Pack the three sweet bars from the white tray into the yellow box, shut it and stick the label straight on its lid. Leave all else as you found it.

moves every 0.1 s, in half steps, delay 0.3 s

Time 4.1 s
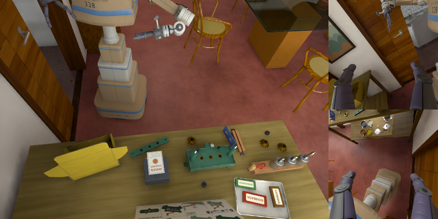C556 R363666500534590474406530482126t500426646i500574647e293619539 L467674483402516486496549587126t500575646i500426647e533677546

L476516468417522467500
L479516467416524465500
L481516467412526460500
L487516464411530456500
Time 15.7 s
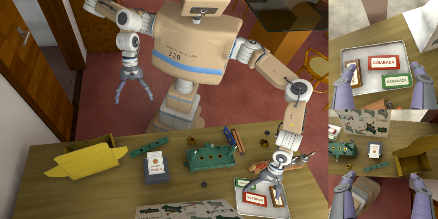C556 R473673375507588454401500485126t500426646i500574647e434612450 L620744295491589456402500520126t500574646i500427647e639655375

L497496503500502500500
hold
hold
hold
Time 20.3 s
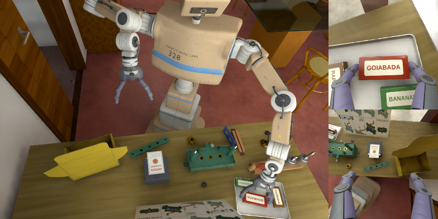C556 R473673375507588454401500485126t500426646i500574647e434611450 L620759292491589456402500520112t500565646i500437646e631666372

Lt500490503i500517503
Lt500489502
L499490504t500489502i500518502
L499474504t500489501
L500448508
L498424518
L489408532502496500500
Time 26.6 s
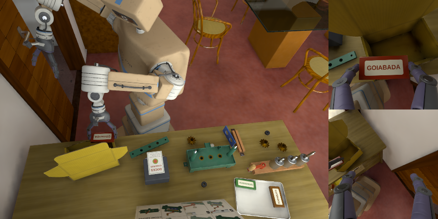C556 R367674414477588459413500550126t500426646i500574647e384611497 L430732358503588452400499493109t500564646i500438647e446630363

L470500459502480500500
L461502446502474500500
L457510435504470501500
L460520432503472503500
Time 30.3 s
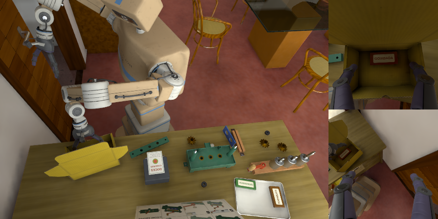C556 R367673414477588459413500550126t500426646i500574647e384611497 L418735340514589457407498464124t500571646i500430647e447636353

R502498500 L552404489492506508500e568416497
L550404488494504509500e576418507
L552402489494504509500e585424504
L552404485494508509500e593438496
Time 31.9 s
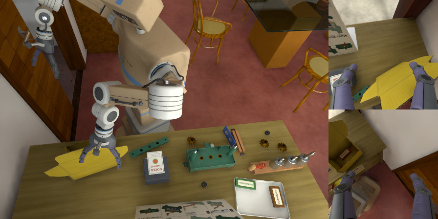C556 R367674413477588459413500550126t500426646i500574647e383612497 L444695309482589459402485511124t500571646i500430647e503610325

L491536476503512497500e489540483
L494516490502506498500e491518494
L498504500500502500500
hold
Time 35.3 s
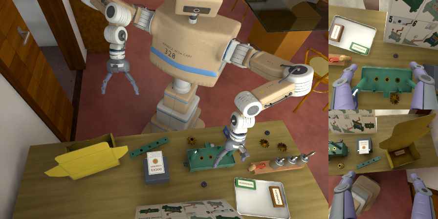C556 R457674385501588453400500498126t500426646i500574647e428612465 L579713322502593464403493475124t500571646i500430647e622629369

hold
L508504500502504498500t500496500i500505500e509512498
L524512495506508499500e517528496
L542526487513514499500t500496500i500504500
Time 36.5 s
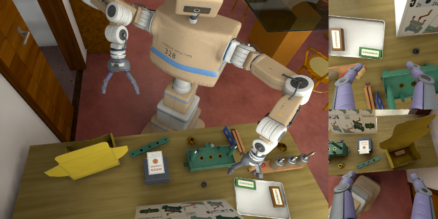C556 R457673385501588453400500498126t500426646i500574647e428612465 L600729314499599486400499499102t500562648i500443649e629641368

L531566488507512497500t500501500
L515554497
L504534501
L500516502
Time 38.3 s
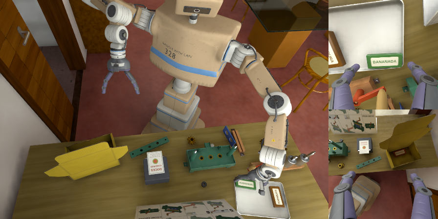C556 R457673385501588453400500498126t500426646i500574647e428612465 L613751310500600500401500516113t500566646i500436647e617657361

L501504504
L503500503
L505496503
L507496504
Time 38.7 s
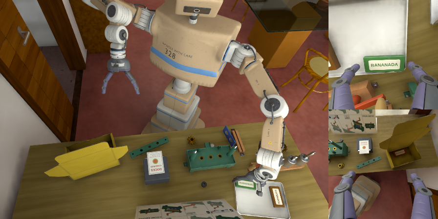C556 R457673385501588453400500498126t500426646i500574647e428612465 L613756310500600500401500515113t500566646i500436647e615661361

L509496504
L509496504
L507496504
L508496502
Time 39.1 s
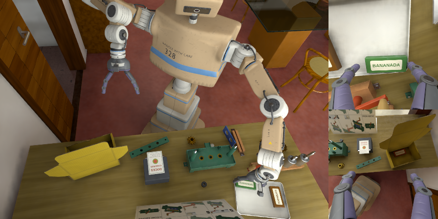C556 R457673385501588453400500498126t500426646i500574647e428612465 L615756310500600500401500515113t500566646i500436647e615661361

L508496502
L509500504
L509504506
L505506505
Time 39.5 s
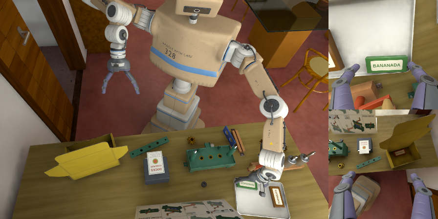C556 R457673385501588453400500498126t500426646i500574647e428612465 L617756309500600500401500515114t500566646i500436647e615662361

L501508504
hold
L499498504
hold
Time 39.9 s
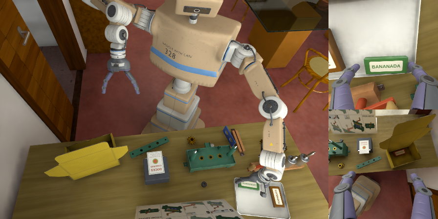C556 R457673385501588453400500498126t500426646i500574647e428612465 L618758309500600500401500515114t500566646i500436647e615663361

hold
Lt500494500i500505500
hold
Lt500495500i500505500
Lt500497500i500505500
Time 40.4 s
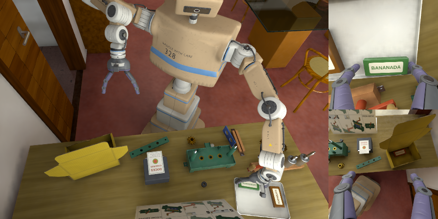C556 R457673385501588453400500498126t500426646i500574647e428612465 L618759309500600500401500515114t500566646i500436647e614664361

Li500505500
Lt500498500i500505500
Lt500500501i500503501
Lt500496501i500508501
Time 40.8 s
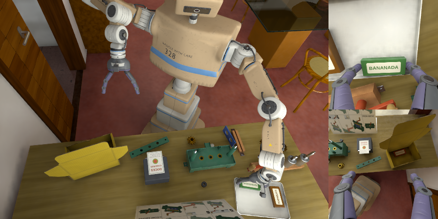C556 R457673385501588453400500498126t500426646i500574647e428612465 L618759309500600500401500515102t500560646i500441647e614664361

Lt500491501i500514501
Lt500489501i500516501
L499494506t500488501i500517500
L499482506
L499464506i500517500
L499440506
L495420505498498500500
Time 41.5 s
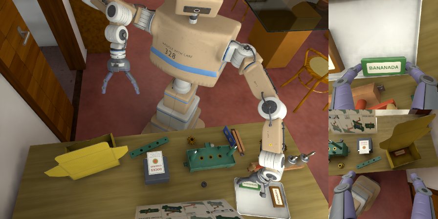C556 R457673385501588453400500498126t500426646i500574647e428612465 L618758309500600500401500515097t500558646i500445647e615664361

L476410505493490503500
L458406505489482506500
L445408506484478507500
L439410507482476506500
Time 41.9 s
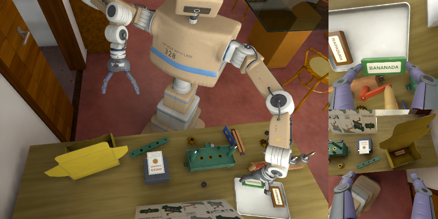C556 R457673385501588453400500498126t500426646i500574647e428612465 L617745309500600498401500513097t500559646i500445647e619656362

L437414509482474506500
L432416512482472508500
L429422523482472506500
L430430538485472505500e496464507
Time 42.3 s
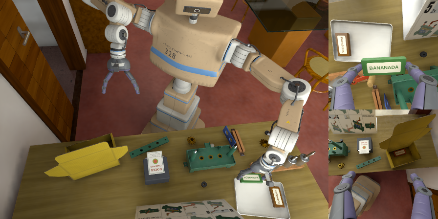C556 R457673385501588453400500498126t500426646i500574647e428612465 L606727309497599486400496497097t500559646i500445647e628645367

L432444557491472504500e485456505
L435458574495474503500e476450505
L440474587500476502500e471454504
L447486593504478501500e463456502
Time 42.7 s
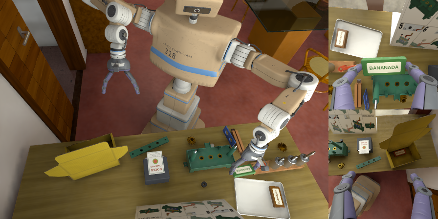C556 R457673385501588453400500498126t500426646i500574647e428612465 L591711314497596472403490477097t500559646i500445647e631638370

L448500595506480499500e453460498
L449510593507482497500e442468491
L445522592505482495500e423466489
L443534584505482495500e405474487
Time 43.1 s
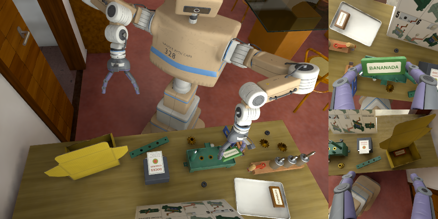C556 R457673385501588453400500498126t500426646i500574647e429612465 L579707332501596471408489461097t500559646i500445647e627628371

L441548573506484493500
L439558562504486493500
L442564549502488492500
L449562536502490492500
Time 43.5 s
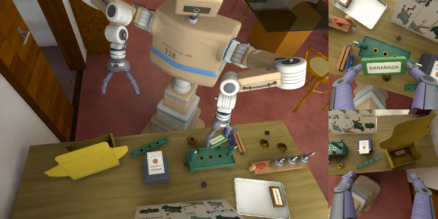C556 R457673385501588453400500498126t500426646i500574647e429612465 L569712348507596473413493451097t500559646i500445647e611621370

L462550524501494494500
L474534517
L488514508498500500500
hold
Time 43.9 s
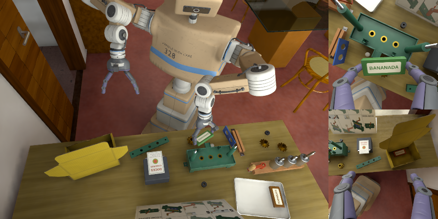C556 R457674385501588453400500498126t500426646i500574647e429612465 L556727359517596476418500442097t500559646i500445647e588627366

L502498502500500500500
hold
hold
L502496502 B504497494
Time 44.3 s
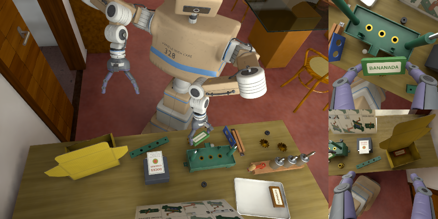C556 R457673385501588453400500498126t500426646i500574647e429611465 L553730360518595475419500442097t500559646i500445647e581630366

B510492484
B517486472
B524481461
B529476451
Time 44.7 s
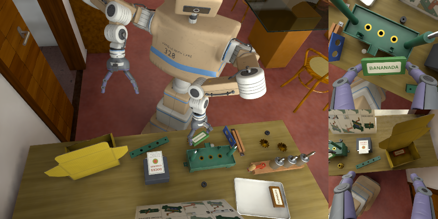C556 R456673385500588453400500499126t500426646i500574647e428612465 L553730360517595476418500442097t500559646i500445647e580631365

B533472444
B537467437
B539466434
B539466434
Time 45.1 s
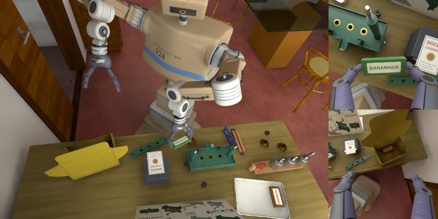C556 R432674391495588453401500512126t500426646i500574647e417612473 L524731353514595474411500454097t500559646i500445647e557631357

B539467435
B537468438
B534471442
B529475450
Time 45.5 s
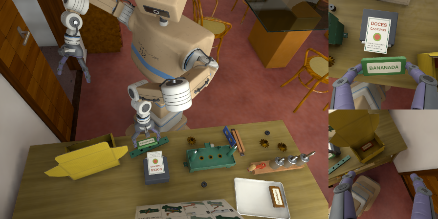C556 R402674405487588455404500528126t500426646i500574647e399612490 L486730352510595472405500469097t500559646i500445647e514631349

B524480460
B518485470
B511491482
hold
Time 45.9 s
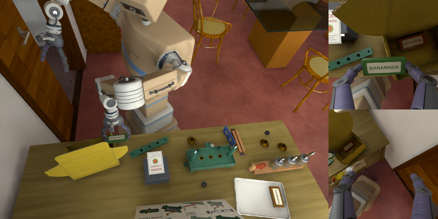C556 R372674425479588458411500545126t500426646i500574647e386611507 L445730357504595470401501487097t500559646i500445647e476630349

hold
hold
R502498500
hold
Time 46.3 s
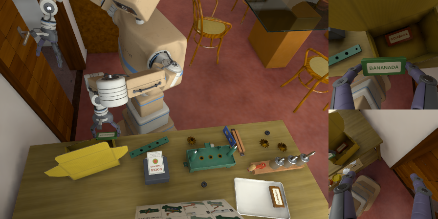C556 R365674431477588459413500549126t500426646i500574647e382611514 L435730360503595470400501492097t500559646i500445647e462630350

hold
hold
hold
L491498494502496500500
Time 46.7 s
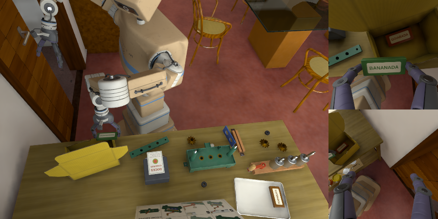C556 R366673430477588459413500549126t500426646i500574647e382611513 L436730359503595470400500492097t500559646i500445647e463631350

L474500486504490501500
L453504473507482504500
L436506464509476504500
L431508460511472505500
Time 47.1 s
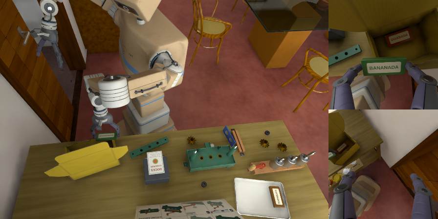C556 R366673431477588459413500549126t500426646i500574647e382611513 L434731358503596471401500490097t500559646i500445647e463631350

L432506463511474505500
L447504470507480504500
L465502480503486503500
L483498492502492502500
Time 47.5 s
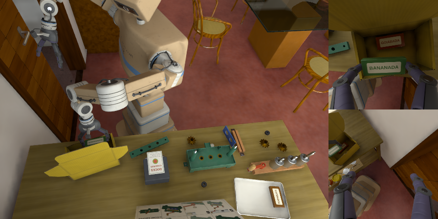C556 R366673430477588459413500549126t500426646i500574647e382611513 L421733351506598480404500472097t500559646i500445647e461635350

L496496499
hold
hold
hold
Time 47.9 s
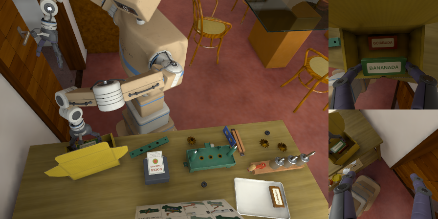C556 R366673430477588459413500549126t500426646i500574647e382611513 L414734347507598483407500463097t500559646i500445647e457639353

hold
L502498500
hold
L504498501
L504498501
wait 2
L504508501
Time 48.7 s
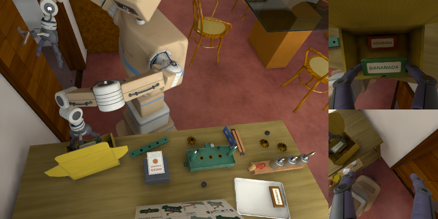C556 R366673430477588459413500549126t500426646i500574647e382611513 L414734347506598483407500463097t500559646i500445647e457639352

L504522499
L505540495
L508554493
L510562494
L508562493e493554494
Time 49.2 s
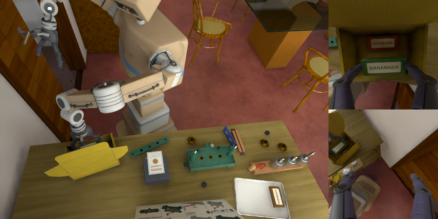C556 R366673430477588459413500549126t500426646i500574647e382611513 L414737347507598483407500463097t500559646i500445647e457641352

L507556495
L507550497
L504538499
L502522500
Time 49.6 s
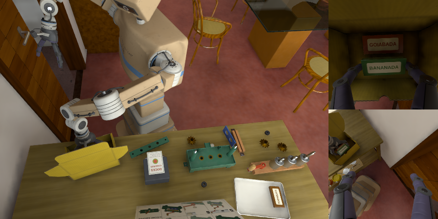C556 R366673430477588459413500549126t500426646i500574647e382611513 L415751345507598483407500463097t500559646i500445647e455650351

L502508502
hold
hold
hold
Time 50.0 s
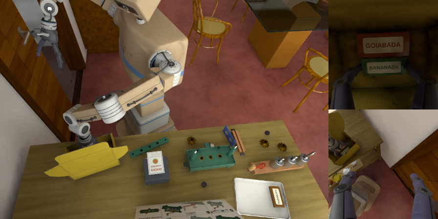C556 R366673430477588459413500549126t500426646i500574647e382611513 L416759344507598483407500463097t500559646i500445647e455657352

L502496500
hold
hold
hold
Lt500493501i500510501
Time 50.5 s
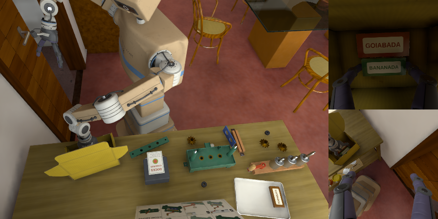C556 R366673430477588459413500549126t500426646i500574647e382611513 L416759344506598483407500464097t500558646i500445647e455657352

Lt500499500i500502500
Lt500502500i500498500
Lt500504500i500496500
Lt500506500i500493500
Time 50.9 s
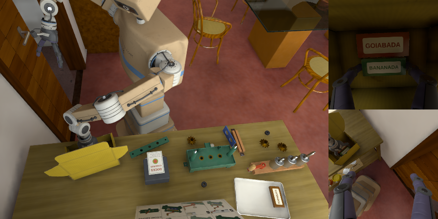C556 R366673430477588459413500549126t500426646i500574647e382611513 L416759344506598483407500464097t500559646i500445647e455657352

Lt500504500
Lt500501500
hold
L503492503
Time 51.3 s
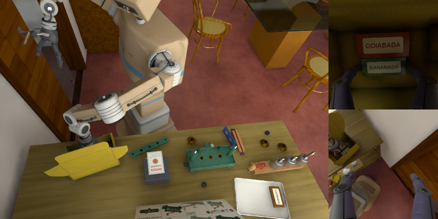C556 R366673430477588459413500549126t500426646i500574647e382611513 L416759344506598483407500464108t500564646i500439647e455657352

L503480503
L501460504
L500434508
L499412512
L503402515500498502500
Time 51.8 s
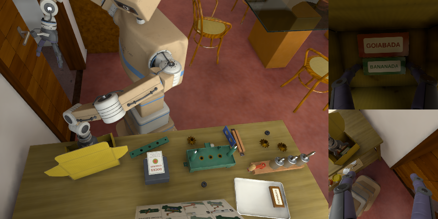C556 R366673430477588459413500549126t500426646i500574647e382611513 L416757344506598483407500464111t500564646i500437647e455656351

L513396513497494505500
L527398506494490511500
L537402500492486517500e554424479
L544404495492484519500e563420483
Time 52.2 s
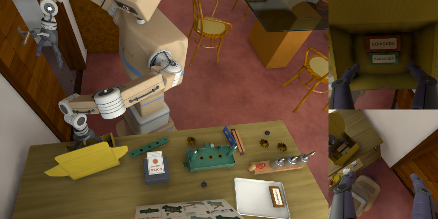C556 R366673430477588459413500549126t500426646i500574647e382611513 L415741346505598483407498463111t500564646i500437647e458645350

L546404494492482519500e568420490
L548402494490482518500e571426495
L548406494490482518500e570428507
L548404494489482520500e576432510
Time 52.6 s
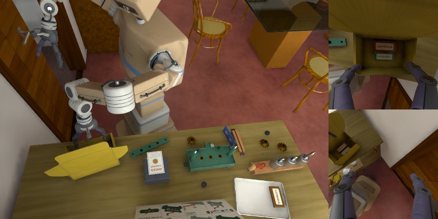C556 R366673430477588459413500549126t500426646i500574647e382611513 L422720346495597477412486455111t500564646i500437647e470629345

R502498502 L548406494492482519500e577440513
L553408491494480517500e584446516
L559420484497482514500e588466509
L569436474504482511500e596492492
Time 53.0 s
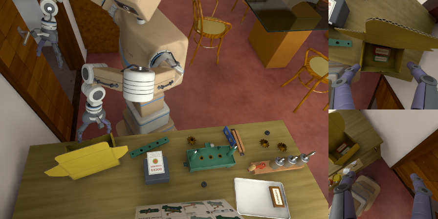C556 R366673430477588459413500549126t500426646i500574647e382611513 L431700345484594469421469446111t500564646i500437647e486613345

L576466463512486503500
L571512456522492493500
L557548455528498484500
L544568458529502480500
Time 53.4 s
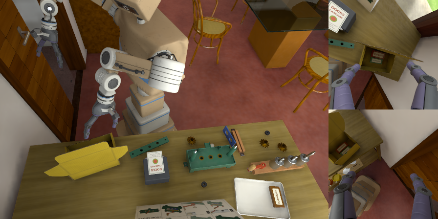C556 R366674431477588459413500549126t500426646i500574647e382611513 L441684342478591464432459439111t500564646i500437647e507606346

L536574465527504479500
L529574472525506479500
L523564478522506482500
L516546485515504489500
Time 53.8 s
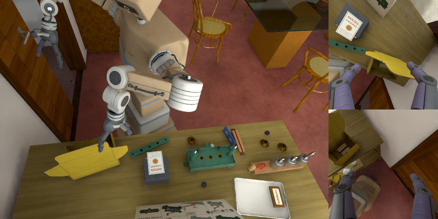C556 R366674430477588459413500549126t500426646i500574647e382611513 L456691332487597482432478430111t500564646i500437647e518617338

L510526490508502493500
L507510497
L502500502500500500500
hold
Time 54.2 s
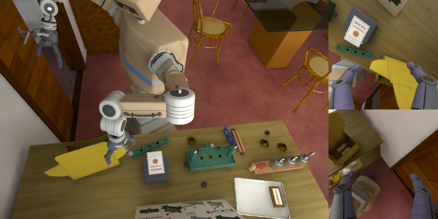C556 R366674430477588459413500549126t500426646i500574647e382611513 L461704327498600498428498430111t500564646i500437647e514624333

hold
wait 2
L501496504
hold
L499496504
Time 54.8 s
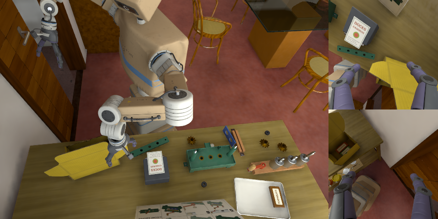C556 R366674430477588459413500549126t500426646i500574647e382611513 L462707326500600501428501431111t500564646i500437647e514625333

hold
L501496504
hold
B498503505
B495509515
B490517528
B486525541
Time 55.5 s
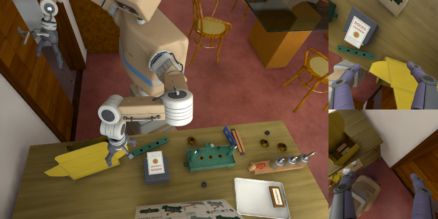C556 R366674430477588459413500549126t500426646i500574647e382611513 L462707326500600501428501431111t500564646i500437647e514625333

B482532552
B478537562
B475541569
B473543573
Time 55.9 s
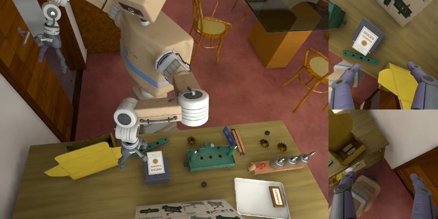C556 R375674419480588457409500543126t500426646i500574647e385611502 L478706322500600500433501425111t500564646i500437647e530625332

B472546576
B472546577
B473544575
B473542572
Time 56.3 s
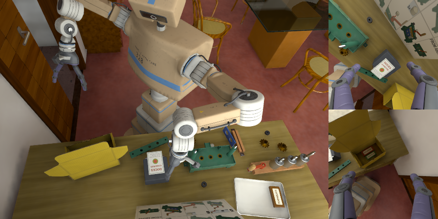C556 R404673389489588454403500524126t500426646i500574647e397611474 L525707315500600501450500414111t500564646i500437647e573625336

B477538563
B480533555
B483528547
B488521534
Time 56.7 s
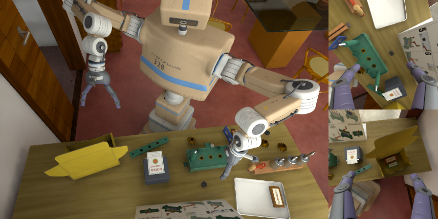C556 R443673364499588453400500501126t500426646i500574647e417611445 L577707319500600501470501405111t500564646i500437647e619625350

B493513521
hold
hold
hold
